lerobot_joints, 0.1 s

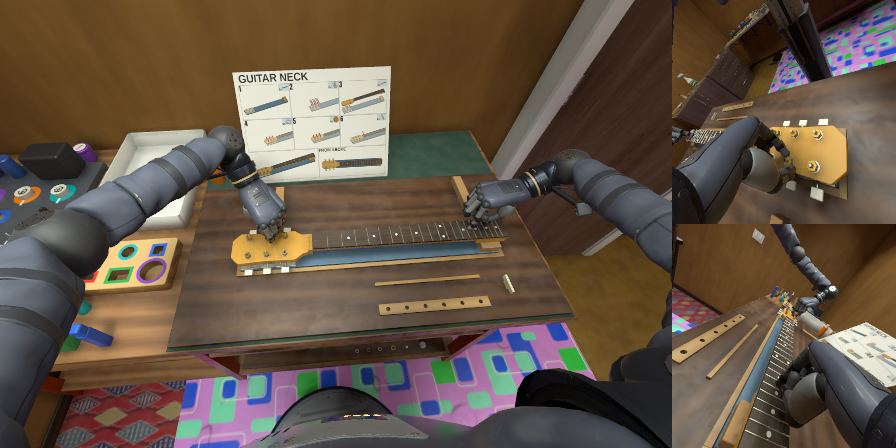R joints 43 61 -54 59 132 -86 -101, 469 -396 930, -7 34 -94, 9 94 33, 0, tips 21 44 80, 17 49 125, 6 43 75, -10 40 66, -22 39 60. L joints 68 18 -81 55 106 -94 -111, 524 91 922, 0 1 -100, 84 54 0, 5, tips 15 -32 123, 16 -59 124, 6 -45 63, -10 -43 56, -22 -42 51. Torso joints 789. Base. Head -9 54. Camera 122 -11 1493, 58 -9 -81, -16 -99 0
{"right_j1.pos": 42.8, "right_j2.pos": 61.1, "right_j3.pos": -54.2, "right_j4.pos": 58.9, "right_j5.pos": 131.6, "right_j6.pos": -86.5, "right_j7.pos": -101.5, "right_grip.pos": 0, "right_thumb_x.pos": 21.0, "right_thumb_y.pos": 44.2, "right_thumb_z.pos": 80.2, "right_index_x.pos": 16.9, "right_index_y.pos": 49.2, "right_index_z.pos": 124.9, "right_middle_x.pos": 5.8, "right_middle_y.pos": 43.2, "right_middle_z.pos": 74.5, "right_ring_x.pos": -10.0, "right_ring_y.pos": 40.2, "right_ring_z.pos": 66.0, "right_little_x.pos": -22.0, "right_little_y.pos": 38.8, "right_little_z.pos": 60.1, "left_j1.pos": 68.3, "left_j2.pos": 17.5, "left_j3.pos": -80.9, "left_j4.pos": 55.5, "left_j5.pos": 106.0, "left_j6.pos": -93.8, "left_j7.pos": -111.0, "left_grip.pos": 5, "left_thumb_x.pos": 15.5, "left_thumb_y.pos": -32.3, "left_thumb_z.pos": 123.2, "left_index_x.pos": 16.3, "left_index_y.pos": -59.4, "left_index_z.pos": 124.1, "left_middle_x.pos": 6.5, "left_middle_y.pos": -44.6, "left_middle_z.pos": 62.9, "left_ring_x.pos": -10.0, "left_ring_y.pos": -42.6, "left_ring_z.pos": 56.1, "left_little_x.pos": -21.9, "left_little_y.pos": -42.1, "left_little_z.pos": 51.0, "t1.pos": 789.1, "forward.pos": 0.0, "left.pos": 0.0, "turn_left.pos": 0.0, "pan.pos": -9.0, "tilt.pos": 54.0}

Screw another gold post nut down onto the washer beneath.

{"right_j1.pos": 42.8, "right_j2.pos": 60.8, "right_j3.pos": -54.3, "right_j4.pos": 58.6, "right_j5.pos": 131.4, "right_j6.pos": -86.4, "right_j7.pos": -101.6, "right_grip.pos": 0, "right_thumb_x.pos": 21.0, "right_thumb_y.pos": 44.3, "right_thumb_z.pos": 80.3, "right_index_x.pos": 13.9, "right_index_y.pos": 55.2, "right_index_z.pos": 125.9, "right_middle_x.pos": 5.8, "right_middle_y.pos": 43.1, "right_middle_z.pos": 74.6, "right_ring_x.pos": -10.0, "right_ring_y.pos": 40.2, "right_ring_z.pos": 65.9, "right_little_x.pos": -22.5, "right_little_y.pos": 38.3, "right_little_z.pos": 60.5, "left_j1.pos": 65.0, "left_j2.pos": 26.6, "left_j3.pos": -77.8, "left_j4.pos": 67.7, "left_j5.pos": 106.5, "left_j6.pos": -78.5, "left_j7.pos": -88.1, "left_grip.pos": 4, "left_thumb_x.pos": 15.6, "left_thumb_y.pos": -33.3, "left_thumb_z.pos": 123.7, "left_index_x.pos": 16.3, "left_index_y.pos": -58.6, "left_index_z.pos": 123.9, "left_middle_x.pos": 6.4, "left_middle_y.pos": -44.7, "left_middle_z.pos": 63.6, "left_ring_x.pos": -10.5, "left_ring_y.pos": -42.0, "left_ring_z.pos": 56.6, "left_little_x.pos": -21.6, "left_little_y.pos": -42.2, "left_little_z.pos": 51.2, "t1.pos": 788.9, "forward.pos": 0.0, "left.pos": 0.0, "turn_left.pos": 0.0, "pan.pos": -9.0, "tilt.pos": 54.0}
